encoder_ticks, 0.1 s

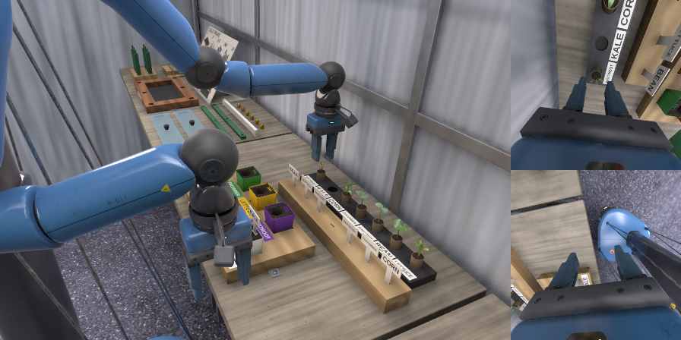R joints 2 -28 134 0 -106 -102, 259 -222 1002, 0 0 -100, -98 -17 0, 67. L joints 1 32 56 0 -88 98, 620 227 951, 0 0 -100, -99 -16 0, 35. Torso joints 845. Base. Camera 218 -656 1457, 20 84 -50, 97 -23 -1
2070,1732,3575,2046,838,888,67,2061,2414,2685,2045,1042,3167,35,845,0,0,2048

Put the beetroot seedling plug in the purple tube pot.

2070,1732,3575,2046,838,888,67,2061,2424,2627,2045,1091,3167,35,845,0,0,2048
